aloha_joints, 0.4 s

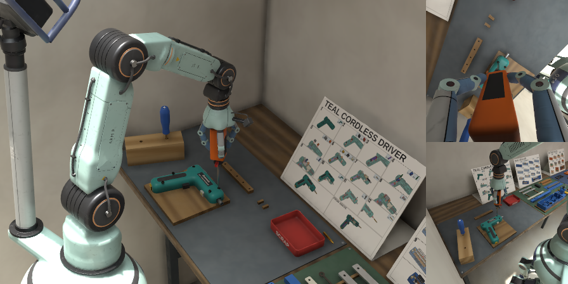R joints 8 5 111 0 55 -171, 399 -59 194, 1 -2 -100, -96 29 -1, 42, tips 0 -29 145, 26 13 146, -23 17 145. Torso joints 256. Base. Camera -714 -932 1263, 63 50 -59, 63 -78 0
[0.136, 0.084, 1.937, 0.003, 0.959, -2.983, 0.29, 0.000, -0.029, 0.145, 0.026, 0.013, 0.146, -0.023, 0.017, 0.145, 0.256, 0.000, 0.000, 0.000]

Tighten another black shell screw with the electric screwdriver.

[0.138, 0.032, 1.969, 0.014, 0.975, -2.654, 0.19, 0.000, -0.002, 0.133, -0.009, -0.005, 0.124, 0.007, -0.004, 0.126, 0.256, 0.000, 0.000, 0.001]
